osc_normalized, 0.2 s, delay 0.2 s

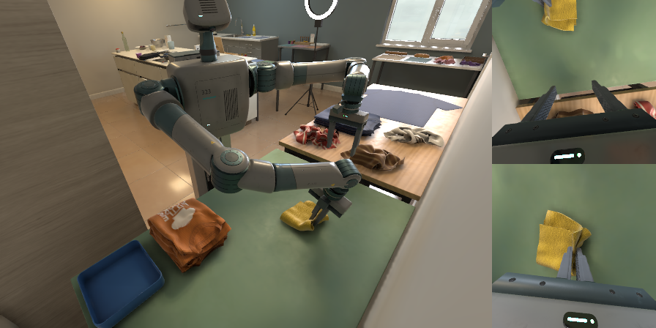R 559 148 35, -24 -5 -97, 95 19 -25, 10. L 434 384 203, 0 1 -100, -97 -26 0, 90. Base. Camera 936 -346 699, -72 40 -57, 51 86 -4

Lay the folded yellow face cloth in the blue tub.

[-0.026, -0.006, 0.080, -0.017, 0.064, -0.003, 0.92, 0.000, 0.000, 0.000, 0.000, 0.000, 0.000, -0.40, 0.000, 0.000, 0.000]
